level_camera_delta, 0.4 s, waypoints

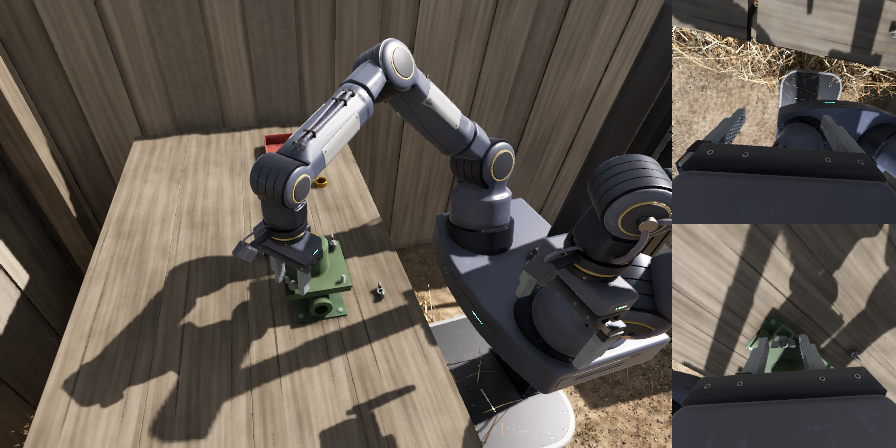R -78 550 464, 0 100 0, -84 0 54, 44. L 308 468 321, 0 100 0, -29 0 96, 110. Base. Camera 641, 0 66 75, 100 0 0

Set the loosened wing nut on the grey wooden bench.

R500500500500500500474 L500500500500500500500
